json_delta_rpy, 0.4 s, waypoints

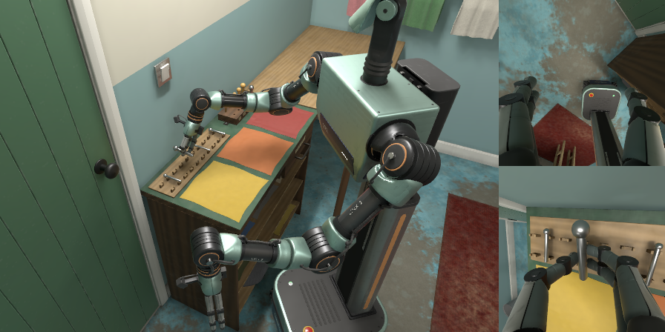R 543 -435 884, 35 9 -93, -50 -82 -27, 7, tips 0 -12 144, 12 12 146, -12 12 146. L 545 237 894, 0 0 -100, 0 -100 0, 126, tips 0 75 145, 12 -74 147, -12 -74 147. Base. Camera 581 764 1828, -19 -73 -66, -97 24 1

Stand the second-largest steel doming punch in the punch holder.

{"right": {"position": {"x": -16.3, "y": -27.1, "z": 18.4}, "rotation": {"roll": 1.3, "pitch": -24.6, "yaw": 5.6}, "grip": 0.00, "thumb": {"thumb_x": 0.0, "thumb_y": 22.9, "thumb_z": -12.0}, "index": {"index_x": 0.0, "index_y": -20.1, "index_z": -9.1}, "middle": {"middle_x": 0.0, "middle_y": -19.9, "middle_z": -9.0}}, "left": {"position": {"x": 0.0, "y": 0.1, "z": 0.0}, "rotation": {"roll": 0.0, "pitch": -0.1, "yaw": 0.0}}, "base": {"forward": 0.0, "left": 0.1, "turn_left": 0.0}}
